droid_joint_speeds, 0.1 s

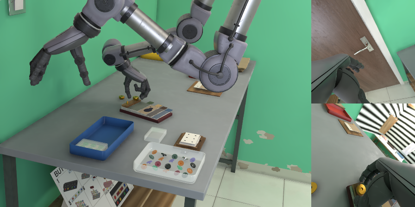R joints 16 5 55 -4 -107 165, 350 -373 52, 1 -1 -100, -98 -20 -1, 35, tips 15 22 124, 23 72 125, 5 72 125, -11 40 66, -27 38 60. L joints 11 5 116 4 -89 2, 506 289 318, 0 0 -100, -100 0 0, 96, tips 15 12 123, 26 -105 124, 5 -106 125, -16 -106 122, -40 -102 103. Torso joints 742. Base. Camera 296 1235 626, -2 -94 -35, -100 -1 6

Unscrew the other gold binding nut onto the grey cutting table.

[0.01, 0.01, -0.02, 0.01, 0.00, 0.02, 0.63, 0.000, 0.000, 0.000, 0.000, 0.000, 0.000, 0.000, 0.000, 0.000, 0.000, 0.000, 0.000, 0.000, 0.000, 0.000, 0.00, -0.02, 0.00, -0.01, 0.00, 0.00, 0.00, 0.000, 0.000, 0.000, 0.000, 0.000, 0.000, 0.000, 0.000, 0.000, 0.000, 0.000, 0.000, 0.000, 0.000, 0.000, 0.000, 0.000, 0.000, 0.00]
